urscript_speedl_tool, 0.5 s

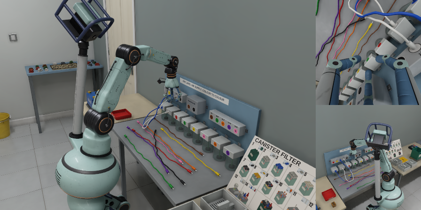R 98 614 1652, 7 100 2, 84 -7 54, 40, tips 0 -28 147, 24 14 146, -24 14 147. Base. Camera 871, 0 37 93, 100 0 0

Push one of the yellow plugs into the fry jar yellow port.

speedl(in_tool([-0.216, -0.033, 0.074, 0.05, -0.02, 0.50]), a=5)
rq_move(182)
set_thumb([0.000, 0.000, 0.000])
set_index([0.000, 0.000, 0.000])
set_middle([0.000, 0.000, 0.000])
set_base([0.000, 0.000, 0.000])
